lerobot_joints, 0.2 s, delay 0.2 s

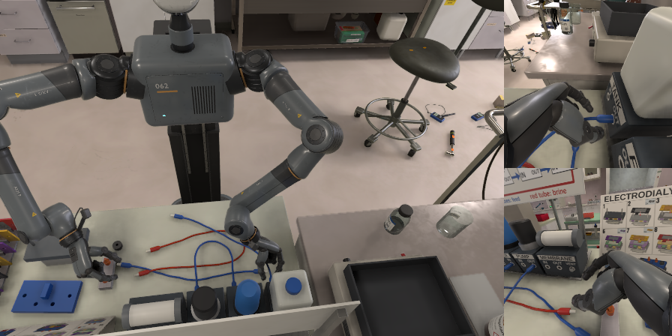R joints 77 84 -126 97 -119 -22 -97, 491 -265 953, 6 68 -74, 100 -9 0, 19, tips 26 20 124, 26 72 125, 6 40 65, -13 38 59. L joints 78 46 -121 108 47 -77 -140, 543 212 905, 60 -4 -80, 26 -93 24, 19, tips 26 -20 124, 26 -71 125, 6 -40 65, -13 -38 59. Torso joints 794. Base. Camera 918 36 1937, -61 14 -78, 15 99 6
{"right_j1.pos": 77.4, "right_j2.pos": 83.5, "right_j3.pos": -126.2, "right_j4.pos": 97.1, "right_j5.pos": -118.7, "right_j6.pos": -21.9, "right_j7.pos": -97.4, "right_grip.pos": 20, "right_thumb_x.pos": 25.9, "right_thumb_y.pos": 20.4, "right_thumb_z.pos": 124.1, "right_index_x.pos": 25.8, "right_index_y.pos": 71.9, "right_index_z.pos": 124.7, "right_middle_x.pos": 5.6, "right_middle_y.pos": 40.2, "right_middle_z.pos": 64.6, "right_ring_x.pos": -13.0, "right_ring_y.pos": 37.7, "right_ring_z.pos": 59.0, "left_j1.pos": 78.2, "left_j2.pos": 46.1, "left_j3.pos": -120.7, "left_j4.pos": 107.7, "left_j5.pos": 46.6, "left_j6.pos": -76.9, "left_j7.pos": -140.2, "left_grip.pos": 20, "left_thumb_x.pos": 25.9, "left_thumb_y.pos": -20.4, "left_thumb_z.pos": 124.2, "left_index_x.pos": 25.8, "left_index_y.pos": -71.4, "left_index_z.pos": 124.7, "left_middle_x.pos": 5.6, "left_middle_y.pos": -40.0, "left_middle_z.pos": 64.9, "left_ring_x.pos": -13.0, "left_ring_y.pos": -37.6, "left_ring_z.pos": 59.1, "t1.pos": 793.5, "forward.pos": 0.0, "left.pos": 0.0, "turn_left.pos": 0.0}

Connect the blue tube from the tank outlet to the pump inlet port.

{"right_j1.pos": 77.5, "right_j2.pos": 83.4, "right_j3.pos": -126.2, "right_j4.pos": 97.0, "right_j5.pos": -118.8, "right_j6.pos": -21.9, "right_j7.pos": -97.3, "right_grip.pos": 20, "right_thumb_x.pos": 26.0, "right_thumb_y.pos": 20.5, "right_thumb_z.pos": 124.0, "right_index_x.pos": 26.1, "right_index_y.pos": 71.5, "right_index_z.pos": 125.1, "right_middle_x.pos": 5.6, "right_middle_y.pos": 40.3, "right_middle_z.pos": 64.5, "right_ring_x.pos": -12.7, "right_ring_y.pos": 37.7, "right_ring_z.pos": 58.9, "left_j1.pos": 83.5, "left_j2.pos": 52.9, "left_j3.pos": -124.7, "left_j4.pos": 123.1, "left_j5.pos": 38.1, "left_j6.pos": -80.1, "left_j7.pos": -142.2, "left_grip.pos": 20, "left_thumb_x.pos": 25.8, "left_thumb_y.pos": -20.5, "left_thumb_z.pos": 124.2, "left_index_x.pos": 25.8, "left_index_y.pos": -71.5, "left_index_z.pos": 124.7, "left_middle_x.pos": 5.6, "left_middle_y.pos": -40.0, "left_middle_z.pos": 64.8, "left_ring_x.pos": -12.7, "left_ring_y.pos": -37.6, "left_ring_z.pos": 59.8, "t1.pos": 793.5, "forward.pos": 0.1, "left.pos": 0.0, "turn_left.pos": 0.0}
